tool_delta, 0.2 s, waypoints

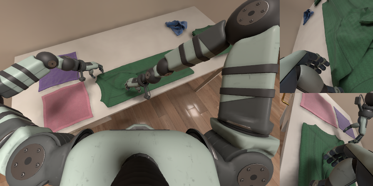R -38 543 259, 0 100 0, -96 0 28, 51, tips 13 7 104, 17 71 105, 3 72 105, -10 73 102. L -277 556 385, 0 100 0, -68 0 -74, 52, tips 13 -7 105, 18 -72 106, 3 -72 105, -10 -72 102. Base. Head 0 66. Camera 1432, 0 91 41, 100 0 0

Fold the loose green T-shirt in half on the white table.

R527531505499500483499t500500500i500500500r500500500 L495498506500500509499t500500500i500500500m500500500r500500500 B500500500
